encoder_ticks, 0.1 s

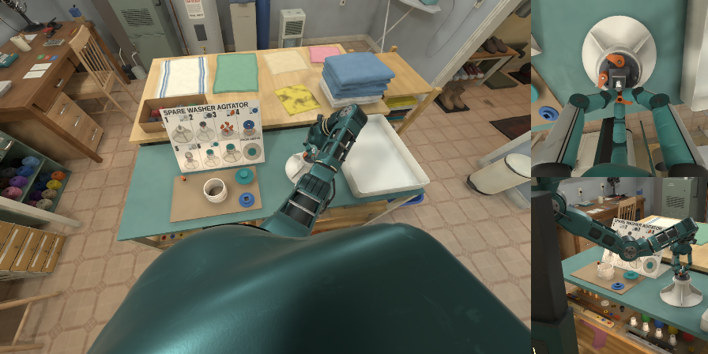R joints 63 48 64 42 -105 107, 385 -447 158, 0 0 -100, -91 -41 0, 10, tips 0 -12 152, 12 7 152, -13 7 152. Torso joints 748. Camera 88 -34 767, 43 -26 -86, -51 -86 0
2767,2595,2780,2524,851,3264,10,0,-12,152,12,7,152,-13,7,152,748

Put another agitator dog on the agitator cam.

2766,2595,2779,2523,857,3268,0,0,-7,149,5,3,148,-7,4,148,748
